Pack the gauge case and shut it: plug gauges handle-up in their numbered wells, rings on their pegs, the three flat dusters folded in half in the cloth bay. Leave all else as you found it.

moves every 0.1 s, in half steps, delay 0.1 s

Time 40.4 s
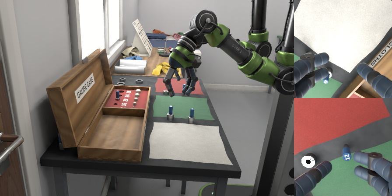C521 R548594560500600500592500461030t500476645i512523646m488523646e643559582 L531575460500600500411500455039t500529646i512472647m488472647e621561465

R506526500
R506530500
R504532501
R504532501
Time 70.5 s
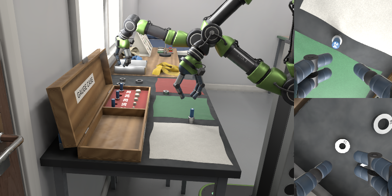C521 R468589611500600499578499438030t500476646i512523647m488523647e566549585 L544588486500600501404500471029t500524645i512477646m488477646e631569459

L519530485
L509528494
L503518497
L502510499
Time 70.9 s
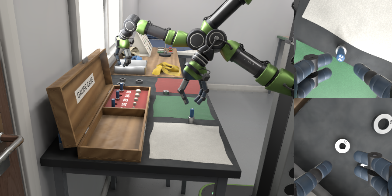C521 R468589611500600499578499438030t500476646i512523647m488523647e566549585 L547593484500600500404500471029t500524645i512477646m488477646e638568457

hold
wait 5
L501500502
hold
hold
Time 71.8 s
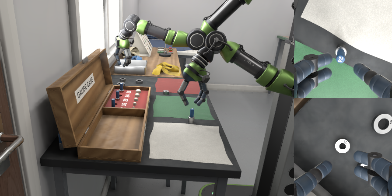C521 R468589611500600499578499438030t500476646i512523647m488523647e566549585 L547594484500600500404500471029t500524645i512477646m488477646e638567456

L502500499
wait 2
L502506499
L502516499
L504526499501500502500
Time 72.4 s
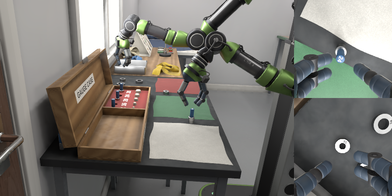C521 R468589611500600499578499438030t500476646i512523647m488523647e566549585 L547594484500600500404500471029t500524645i512477646m488477646e638567456

L504532499
L504534499
L504532499
L502528499
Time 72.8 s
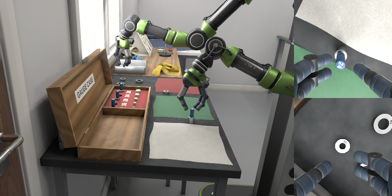C521 R468589611500600499578499438030t500476646i512523647m488523647e566549585 L547599484500600500404500471029t500524645i512477646m488477646e640567455

L502524499
L502516499
hold
hold
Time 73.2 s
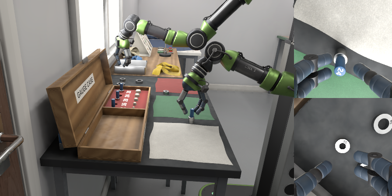C521 R468589611500600499578499438030t500476646i512523647m488523647e566549585 L547603484500600500404500471029t500524645i512477646m488477646e641567455

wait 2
Lt500496500i500504500m500504500
hold
Li500504500m500504500
Lt500496500i500504500m500504500
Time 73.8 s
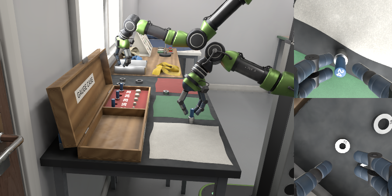C521 R468589611500600499578499438030t500476646i512523647m488523647e566549585 L547603484500600500404500471024t500521645i512479646m488480646e642567455

Li500504500m500504500
Lt500496500i500504500m500504500
Lt500496500i500504500m500504500
Li500504500m500504500
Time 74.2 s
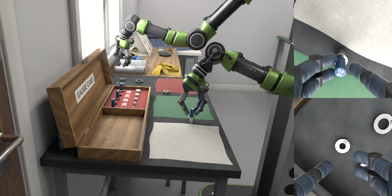C521 R468589611500600499578499438030t500476646i512523647m488523647e566549585 L547603484500600500404500471016t500517645i512484646m488484646e642567455

Lt500496500i500504500m500504500
Lt500496500i500505500m500504500
Li500505500m500504500
Lt500501500i500499500m500504500
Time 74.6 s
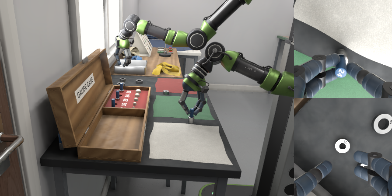C521 R468589611500600499578499438030t500476646i512523647m488523647e566549585 L547603484500600500404500471007t500513645i512488647m488488646e642566455

Lt500498499i500502499m500502499
Lt500492497i500507497m500505498
Lt500489495i500509496m500506497
Lt500490496
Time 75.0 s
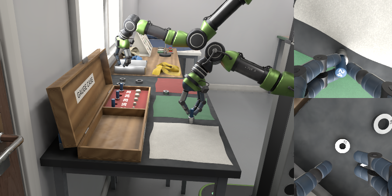C521 R468589611500600499578499438030t500476646i512523647m488523647e566549585 L547603484500600500404500471005t500511645i512489647m488490646e642567455

Li500509497
Lm500506498
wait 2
L502490499
L502480499
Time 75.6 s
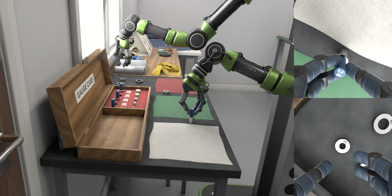C521 R468589611500600499578499438030t500476646i512523647m488523647e566549585 L547603484500600500404500471004t500511644i512489647m488491646e642566455

L500464500
L502452499
L500440500
L500434500t500491496i500510496m500507497
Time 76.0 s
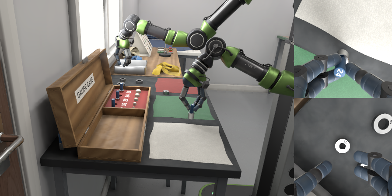C521 R468589611500600499578499438030t500476646i512523647m488523647e566549585 L547597484499600500404500471003t500510644i512489647m488491646e640567455

L490436509t500489495i500511495m500508496
L480444518t500488495i500512495m500509496
L461460531499500498500
L447476543
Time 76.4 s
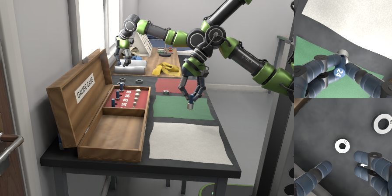C521 R468589611500600499578499438030t500476646i512523647m488523647e566549585 L545588485499600500404499471003t500510644i512489646m488491646e635568457

L432490555
L421496562501498498500
L414498568501498498500
L411496571501500498500
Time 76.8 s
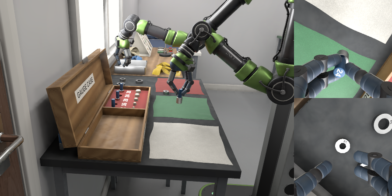C521 R468589611500600500578500438030t500476646i512523647m488523647e566549585 L533586494501600500404501471002t500510644i512489646m488491646e621570464

L409496571501500498500
L409496571501500498500
L409498571
L409498571502500499500
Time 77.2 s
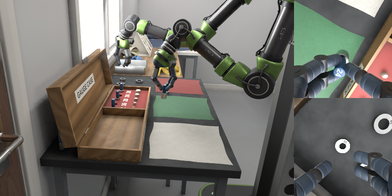C521 R468589611500600500578499438030t500476646i512523647m488523647e566549585 L518586505503600501405503470002t500510644i512489646m488491646e604569473

L409498571502500499500
L411496571
L411496569501500498500
L411496569
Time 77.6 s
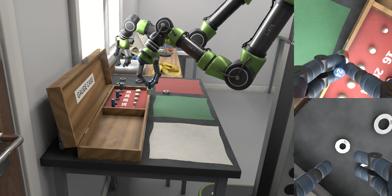C521 R468589611500600499578499438030t500476646i512523647m488523647e566549585 L503586517504600501405504470002t500510644i512489646m488491646e589564481

L413498568501500498500
L414498566
L418498559502500499500
L422498551
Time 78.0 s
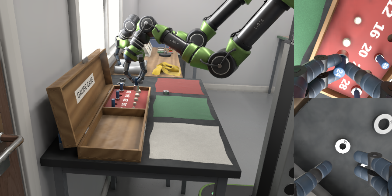C521 R468589611500600499578499438030t500476646i512523647m488523647e566549585 L488587528506600501405506470002t500510644i512489646m488491646e575556490

L426500540
L431504530
L441508520
L452512515
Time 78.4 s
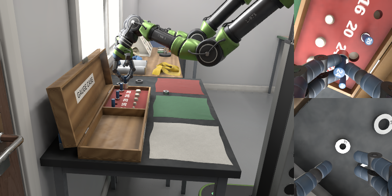C521 R468589611500600499578499438030t500476646i512523647m488523647e566549585 L476587535507600502405507470002t500510644i512489646m488491646e565547496

L467518509
L481524505
L492528500
L498530499
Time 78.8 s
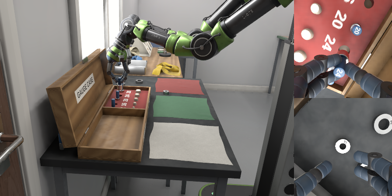C521 R468589611500600499578499438030t500476646i512523647m488523647e566549585 L470591537506600502405506470002t500510644i512489646m488491646e559541498

L499528498
L501524498
L501516498
hold
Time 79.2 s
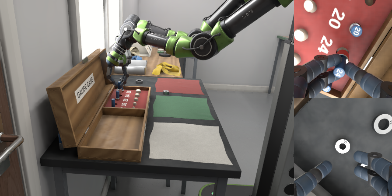C521 R468589611500600499578499438030t500476646i512523647m488523647e566549585 L470595537506600502405506470002t500510644i512489646m488491646e559541498

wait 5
L503496497
hold
hold
hold
hold
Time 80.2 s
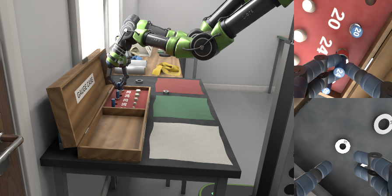C521 R468589611500600499578499438030t500476646i512523647m488523647e566549585 L470596536506600502405506470002t500510644i512489646m488491646e559542498

L503498497501500498500
L503500497
L503500497
L504502499
L504504499
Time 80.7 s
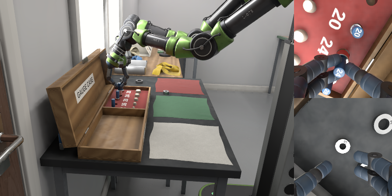C521 R468589611500600499578499438030t500476646i512523647m488523647e566549585 L470596536507600502405507471002t500510644i512489646m488491646e559541498

L504508499
L501508498
L501510498
L501510498
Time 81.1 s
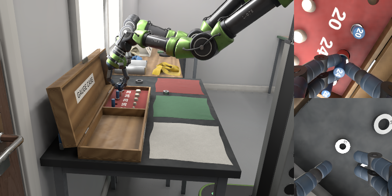C521 R468589611500600499578499438030t500476646i512523647m488523647e566549585 L470598537507600502405507470002t500510644i512489646m488491646e559541498

L501510498
L503508497500500500500
L503508497
L503506497
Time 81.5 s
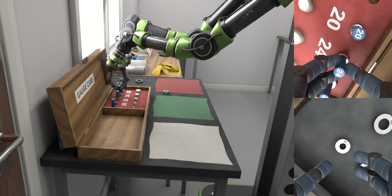C521 R468589611500600499578499438030t500476646i512523647m488523647e566549585 L470600536507600502405507471002t500510644i512489646m488491646e559541498

hold
hold
hold
L502498499i500511495
Lt500494497i500506497m500503498
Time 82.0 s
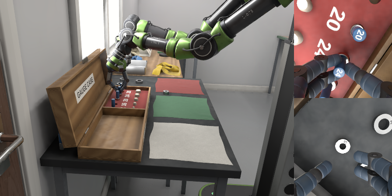C521 R468589611500600499578499438030t500476646i512523647m488523647e566549585 L470601536507600502405508470002t500510644i512489646m488491646e559541498

Lt500506500i500495499m500493500
Lt500513501i500489500m500487501
Lt500514501i500488500m500486501
Lt500511501
Lt500504501
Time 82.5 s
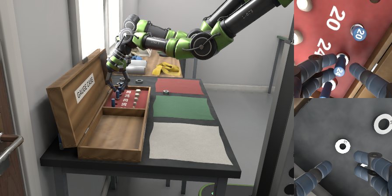C521 R468589611500600499578499438030t500476646i512523647m488523647e566549585 L470601537507600502405508470022t500520645i512481646m488481646e559541498

Li500499500m500499500
hold
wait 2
R503500497t500492500i500507500m500508500 L503490497t500507500i500493500m500493500
R503504497t500491500i500509500m500509500 L503480497
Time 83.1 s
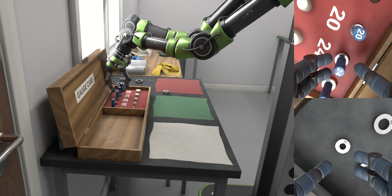C521 R468589611500600499578499438030t500476646i512523647m488523647e566549585 L470601537507600502405508470030t500524646i512477646m488477646e559541498

R503510497 L503464497
R502516499 L503452497m500497500
R502520499 L506442492
R502524499502498501500 L511440487
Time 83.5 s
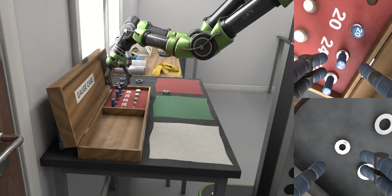C521 R468591611500600499578499438047t500467646i512532647m488531647e566549585 L470595537507600502405507471044t500531646i512470646m488470647e559541498

R501528498 L520448474
R501530498 L532462463498498501500
R501530498 L544476447498496501500
R501528498 L554486436
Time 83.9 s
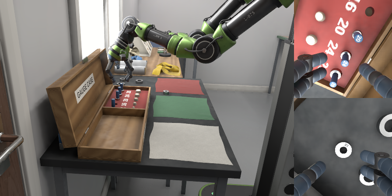C521 R468596611500600500579500439048t500467646i512532647m488532647e567550585 L473587533507600502405507470044t500531646i512470646m488470647e561544496

R502526499 L565492423501496502500
R504522499 L572494413499494502500
R504518499 L579494407
R501514498 L582494402498494501500
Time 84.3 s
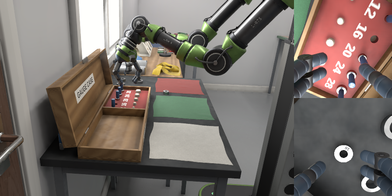C521 R468601611500600500579500439048t500467646i512532647m488532647e567550585 L483586521505600502406505467044t500531646i512470646m488470647e570553489

R501512498 L584494402498494501500
R501512498 L584494402498494501500
R501510498 L582494402498494501500
R502510499 L582494402499494502500
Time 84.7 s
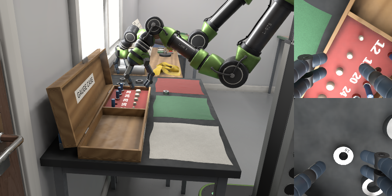C521 R468603611500600500579500439048t500467646i512532647m488532647e567550585 L497585505504600502407504464044t500531646i512470646m488470647e583562480

R502512499 L582496402498494501500
R502512499 L582496402498494501500
R502512499 L582494404498494501500
R502510499 L582494404499494502500
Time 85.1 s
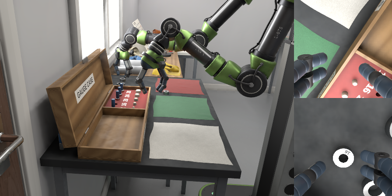C521 R468605611500600500579500439048t500467646i512532647m488532647e567550585 L510585490503600501408503461044t500531646i512470646m488470647e596567473

R502510499 L584494403499494502500
R504510499 L582494404499494502500
R504510499 L581494406498494501500
R502512499 L576494410498494501500
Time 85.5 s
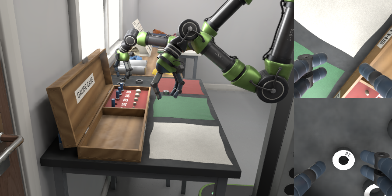C521 R468607611500600500579500439048t500467646i512532647m488532647e567550585 L525584473501600501409501458044t500531646i512470646m488470647e614570466

R502512499 L568496420
R502512499 L560496428498496501500
R502510499 L549496444
R502510499 L540496454498496501500
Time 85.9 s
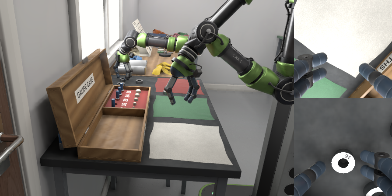C521 R468609611500600500579500439048t500467646i512532647m488532647e567550585 L534583462501600501410501456044t500531646i512470646m488470647e623570465

R502510499 L527498470
R502508499 L518498481
R502506499 L510500489
hold
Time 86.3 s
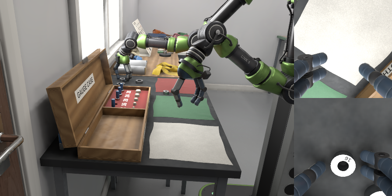C521 R468611611500600500579500439048t500467646i512532647m488532647e567550585 L538583457500600500411500455044t500531646i512470646m488470647e629569465

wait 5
L502500501
hold
hold
hold
Rt500505500i500495500m500495500
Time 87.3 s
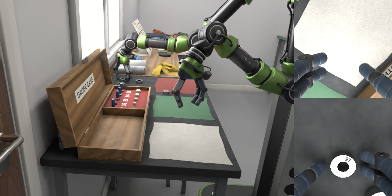C521 R468611611500600500579500439048t500467646i512532647m488532647e567550585 L539583457501600500411500454044t500531646i512470646m488470647e629569465

Rt500506500i500494500
Rm500495500
Rt500506500i500494500m500495500
Rt500506500i500494500m500495500
Rt500506500i500494500m500495500
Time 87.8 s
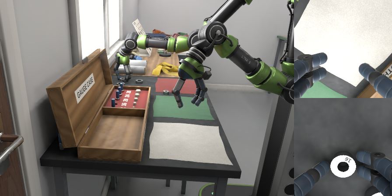C521 R468611611500600500579500439036t500473646i512526647m488526647e567550585 L539583457501600500411500454044t500531646i512470646m488470647e630569465

Rt500503500i500494500m500495500
Rt500500499i500499500m500495500
Ri500499499m500494500
Rt500506498i500495498m500497499
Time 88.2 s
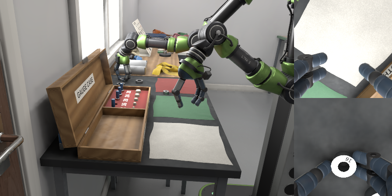C521 R468611611500600500579500439028t500476646i512522647m488521647e567550585 L539583457501600500411500454044t500531646i512470646m488470647e629569465

Rt500512497i500491498m500495498
Ri500492498
Rt500512497i500491498m500493498
Rt500512496i500490497m500492497
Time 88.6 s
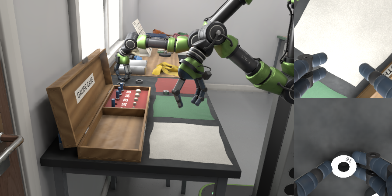C521 R468611611500600500579500439026t500478645i512521647m488520647e567550585 L539583457501600500411500454044t500531646i512470646m488470647e629569465

hold
hold
R502488499t500511497
R502478499
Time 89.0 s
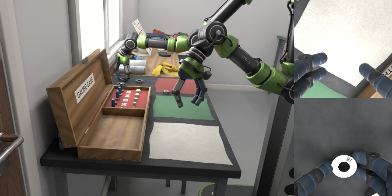C521 R468611611500600500579500439025t500479645i512521647m488520647e567550585 L539583457501600500411500454044t500531646i512470646m488470647e629569465

R502462499
R502448499
R503436497t500512496m500491497
R505430495t500513495i500488496m500490497
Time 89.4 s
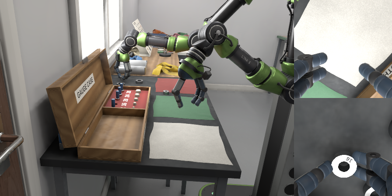C521 R468607611500600500579501439025t500479645i512521647m488520646e567550585 L538583457501600500411501454044t500531646i512470646m488470647e630569465

R511436480500498500500t500515495i500487496m500489497
R518448464500494500500m500488496
R528466443500490500500t500515495
R536480424500484500500
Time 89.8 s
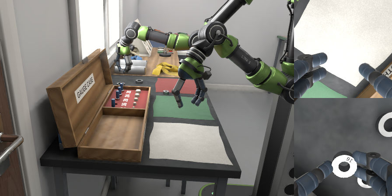C521 R469597609499600501580501439025t500479645i512521647m488520647e568551584 L539583457501600500411501454044t500531646i512470646m488470647e630569465

R546490409499482498500
R550494400499480498500
R553496395499480498500
R554496391500478500500
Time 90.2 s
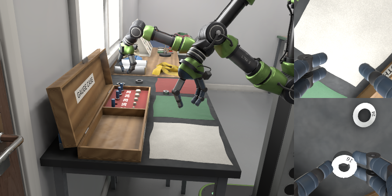C521 R475595595500600501585501447025t500479645i512521647m488520646e575556579 L539583457501600500411501454044t500531646i512470646m488470647e629569465

R556496390500478500500
R554496391500478500500
R552498389498480499500
R547498388498480499500
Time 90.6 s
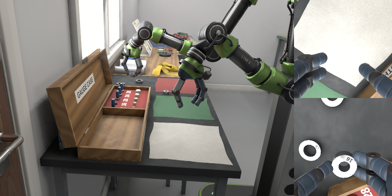C521 R484594578499600501591501458025t500479645i512521647m488520646e584561573 L539583456501600500411501454044t500531646i512470646m488470647e629569465

R534498386498482499500
R521498383499484498500
R508498382500486500500
R502500380500486500500
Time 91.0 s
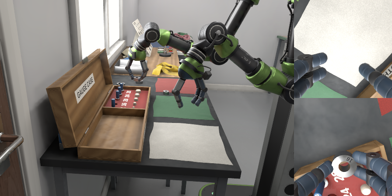C521 R491594557500600501595500468025t500479645i512521647m488520646e588562567 L539583456501600500411500454044t500531646i512470646m488470647e629569465

R499500378498486501500
R499500378498486501500
R500498380498486501500
R500498382500486500500
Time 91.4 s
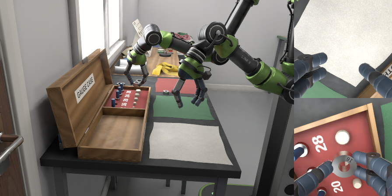C521 R490594540500600501597500475025t500479645i512521647m488520646e587561562 L538583456501600500411501454044t500531646i512470646m488470647e629569465

R500500388500488500500
R498498399500490500500
R500500415498490501500
R500500430498492501500t500514495i500486495
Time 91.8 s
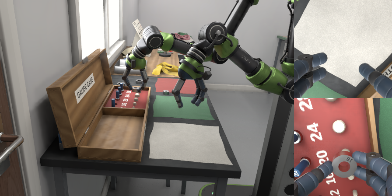C521 R490595520500600501598500482025t500479645i512521647m488520646e583557553 L539583456501600500411501454044t500531646i512470646m488470647e629569465

R501504448498494501500
R501508463
R502518477
R501524487500498500500
